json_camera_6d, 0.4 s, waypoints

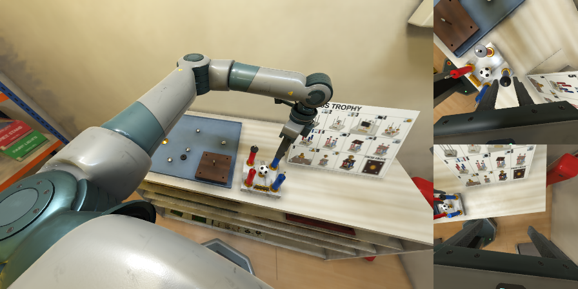R 548 36 293, 0 66 75, 88 35 -31, 128. L 259 29 574, 0 66 75, 66 -57 49, 42. Head 28 49. Camera 601, 0 -66 -75
{"right": {"position": [0.548, 0.036, 0.293], "rotation": [0.466, -0.666, 0.582, 0.885, 0.350, -0.308], "gripper": 0.128}, "left": {"position": [0.259, 0.029, 0.574], "rotation": [-0.749, -0.497, 0.438, 0.663, -0.565, 0.491], "gripper": 0.042}, "head": [0.485, 0.850]}

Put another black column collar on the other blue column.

{"right": {"position": [0.548, 0.036, 0.293], "rotation": [0.466, -0.666, 0.582, 0.885, 0.349, -0.309], "gripper": 0.128}, "left": {"position": [0.223, -0.012, 0.537], "rotation": [-0.719, -0.523, 0.459, 0.695, -0.542, 0.471], "gripper": 0.042}, "head": [0.485, 0.850]}
